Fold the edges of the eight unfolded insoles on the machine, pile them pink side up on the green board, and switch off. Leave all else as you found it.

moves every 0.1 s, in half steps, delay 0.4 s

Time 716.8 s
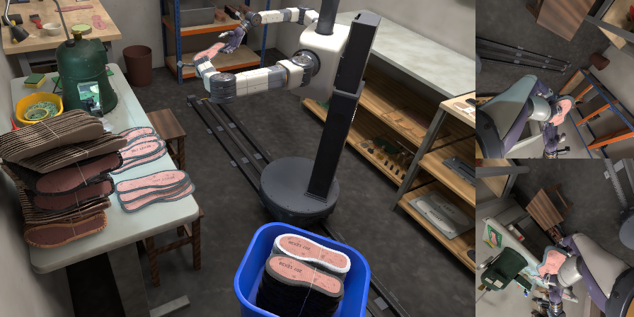C541 R490697710423499437490599510047t515516625i521577625m504577625r487578622l472579609e606674768 L469703667493488599505401488000t515463625i520448626m504448624r487450622l472449609e501667541

R518500515
R535500527
R544500537
R546500537 L501498492500496500500
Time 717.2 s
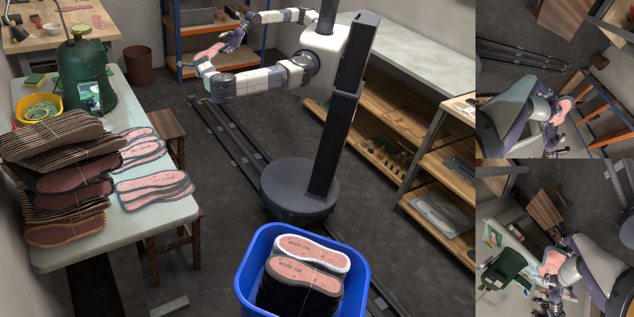C541 R490697710423499437490599510047t515516625i521577625m504578625r487578622l472580609e606674768 L469703667493488599505401488000t515463625i520448626m504448624r487450622l472449609e501667541

R544500537 L490498450500484500500
R541500533 L481496402499472502500
R529500521 L477494371497464501500i500504497e569474405
L478494368497462501500e577488406
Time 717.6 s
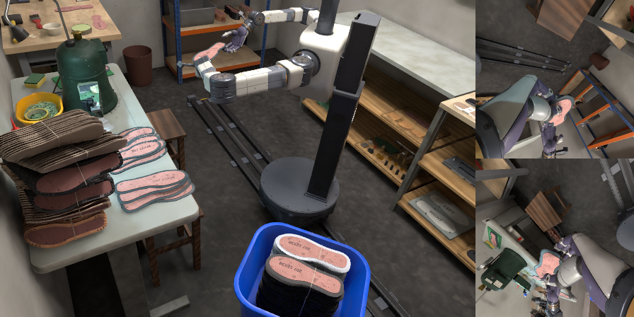C541 R496697714423499437490599510047t515516625i521577625m504578625r487578622l472580609e613674769 L469703667493488599505401488000t515463625i520448626m504448624r487450622l472449609e501667541

L476494373498462499500e580506416
L475496373498462499500t500486495i500508497m500501499r501503499e585518420
R499500502 L477494371498464499500e588520429
L479494372497464501500
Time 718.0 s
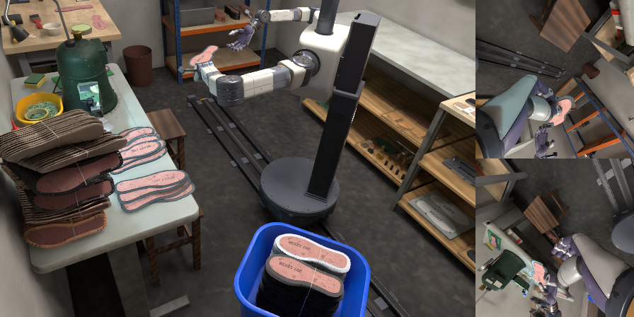C541 R504697721423499437490599510047t515516625i521578625m504578625r487578622l472580609e623673769 L465703650477489597508401490000t515462625i520447626m504448624r487450622l472449609e509663529

L479496372496462501500
L480496374496462499500
L480496374498462499500
L481494373498462499500e583522468
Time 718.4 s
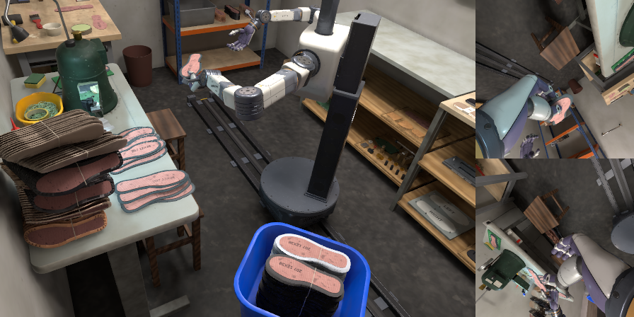C541 R504697721423499437490599510047t515516625i521578625m504578625r487578622l472580609e623673769 L459702624453490588510401494000t515461624i521446626m504447624r487451622l472449609e526666513

L483494371496462499500e576524476
L485494372496462499500e572524481
L485496372498460499500e567520485
L487494373498460499500e558520491
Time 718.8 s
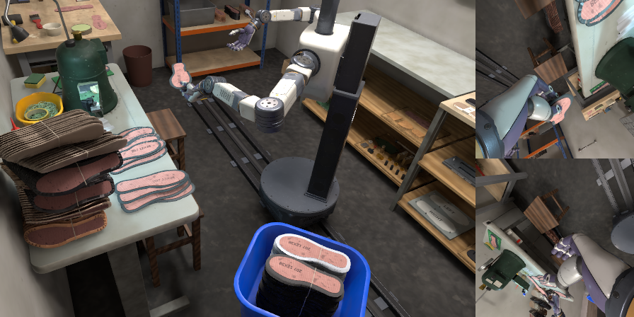C541 R504697721423499437490599510047t515516625i521578625m504578625r487578622l472580609e623673769 L454701598432492573511401499000t515461625i521446626m504447624r487451622l472449609e543669503

L490494371498460499500
L492494370497458497500
L495494373497456497500
L497494374497456497500e532514499
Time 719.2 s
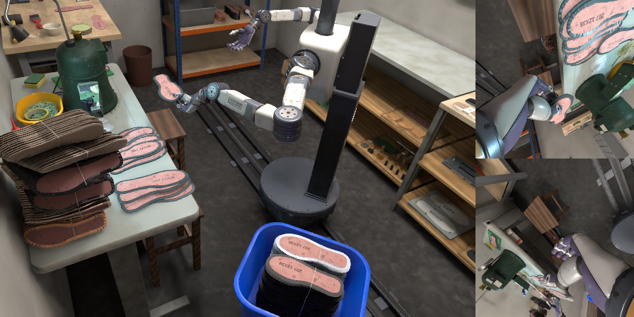C541 R504697721423499437490599510047t515516625i521578625m504578625r487578622l472580609e623673769 L451700571415494553509401504000t515461625i521446626m504447624r487451622l472449609e558674499

L502494374499454497500e527518501
L499494375499454497500
L482494388499460497500
L457496398498470499500
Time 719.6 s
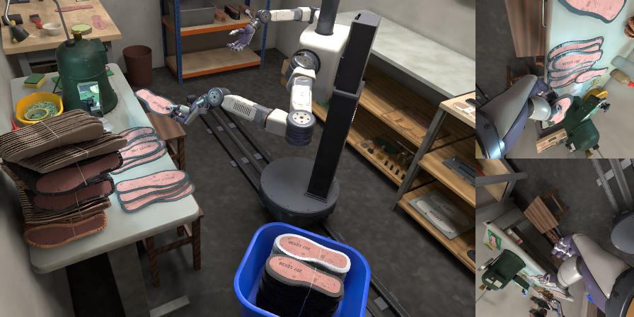C541 R504697721423499437490599510047t515516625i521578625m504578625r487578622l472580609e623673769 L449699541403497523506401509000t515461625i521446626m504447624r487451622l472449609e569677498

L423498416498482499500
L407500434e421482508
L431500461
L471498486
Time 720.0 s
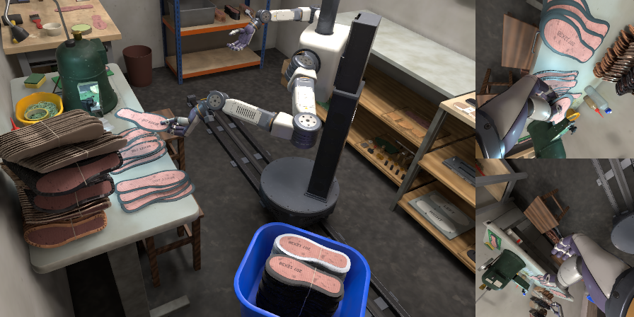C541 R504697721423499437490599510047t515516625i521578625m504578625r487578622l472580609e623673769 L448698519400499498501401511000t515461625i521446626m504447624r487451622l472449609e571678498

hold
hold
hold
hold
